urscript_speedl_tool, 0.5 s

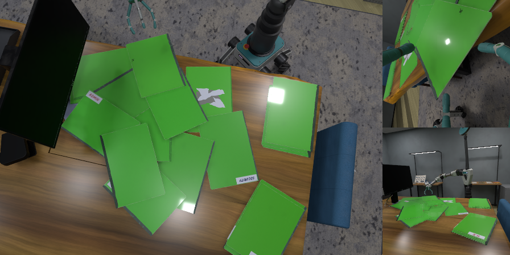R -246 1358 900, 27 44 -85, -14 90 42, 124, tips 0 -68 200, 59 34 199, -59 34 200. Base. Camera 1418, 1 97 25, 100 -1 0

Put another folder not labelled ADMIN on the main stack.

speedl(in_tool([0.005, 0.065, 0.071, 0.27, -0.01, 0.00]), a=5)
rq_move(139)
set_thumb([0.000, 0.040, 0.000])
set_index([-0.035, -0.019, 0.000])
set_middle([0.033, -0.020, 0.000])
set_base([0.000, 0.001, 0.001])
